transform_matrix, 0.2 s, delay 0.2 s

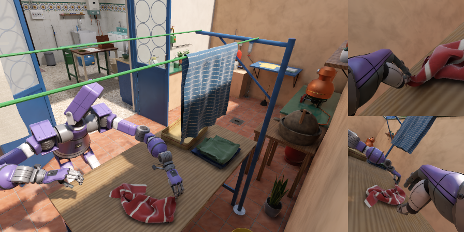R 520 -182 202, 32 48 -82, 45 68 57, 50, tips 15 14 125, 21 80 125, 4 79 125, -12 80 122. L 826 219 47, 43 -13 -89, -85 26 -46, 0, tips 18 -48 121, 23 -58 126, 4 -48 123, -12 -48 121. Base. Camera 1333 -347 995, -60 62 -50, 70 71 4
right matrix: -0.834 0.450 0.318 0.520 0.551 0.684 0.478 -0.182 -0.002 0.574 -0.819 0.202; gripper: 0.050; thumb: 0.015 0.014 0.125; index: 0.021 0.080 0.125; middle: 0.004 0.079 0.125; ring: -0.012 0.080 0.122
left matrix: -0.288 -0.853 0.435 0.826 -0.958 0.255 -0.134 0.219 0.003 -0.455 -0.890 0.047; gripper: 0.000; thumb: 0.018 -0.048 0.121; index: 0.023 -0.058 0.126; middle: 0.004 -0.048 0.123; ring: -0.012 -0.048 0.121
base: 0.000 0.000 0.000

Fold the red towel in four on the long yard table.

right middle: 0.004 0.079 0.126
left matrix: -0.294 -0.858 0.420 0.824 -0.956 0.265 -0.128 0.227 -0.001 -0.439 -0.898 0.034; thumb: 0.021 -0.078 0.103; index: 0.019 -0.032 0.114; middle: 0.005 -0.042 0.119
